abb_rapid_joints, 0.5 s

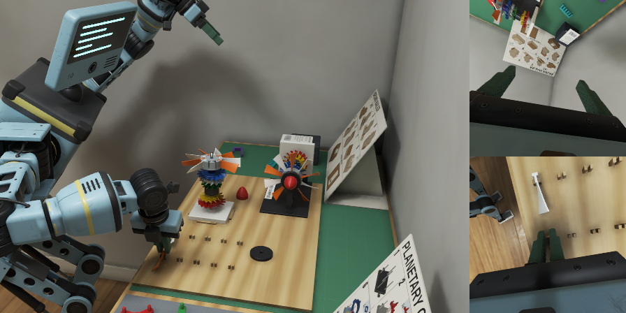R joints 122 90 -80 111 -72 83 -52, 437 -438 838, 11 33 -94, 95 -30 1, 8. L joints 166 5 -72 56 -104 102 -131, 603 48 1267, 71 0 -71, 0 100 0, 110. Torso joints 261. Base. Camera 493 -1432 1503, 11 91 -39, 99 -11 2
T_ROB_R: MoveAbsJ [122.5,90.2,-80.2,110.6,-72.2,83.2,-51.9], vmax, fine, tool0;
T_ROB_R: g_MoveTo 8.1;
T_ROB_L: MoveAbsJ [166.0,5.5,-72.2,56.4,-103.9,101.7,-131.3], vmax, fine, tool0;
T_ROB_L: g_MoveTo 110.0;
Set_torso [260.7];
Set_base [0.0,0.0,0.0];

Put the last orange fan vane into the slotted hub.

T_ROB_R: MoveAbsJ [125.0,88.0,-76.1,109.5,-70.5,89.0,-49.0], vmax, fine, tool0;
T_ROB_R: g_MoveTo 0.0;
T_ROB_L: MoveAbsJ [166.0,5.5,-72.2,56.4,-103.9,101.6,-131.3], vmax, fine, tool0;
Set_base [0.3,0.1,0.0];
